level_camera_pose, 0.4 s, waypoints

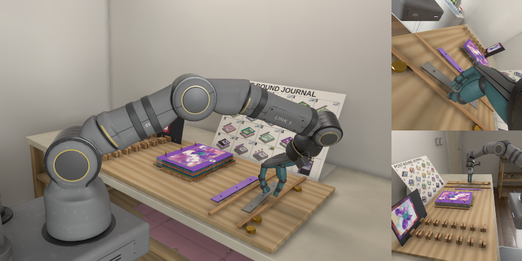R 213 375 771, 0 100 0, -74 0 67, 15, tips 12 26 105, 18 53 106, 4 54 105. Base. Camera 1254, 1 28 96, 100 -5 0
R553594443500600500426500567015t500500500i500500500m500500500 B500500500

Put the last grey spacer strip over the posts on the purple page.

R553594443500600500426500567029t500492500i500507499m500506500
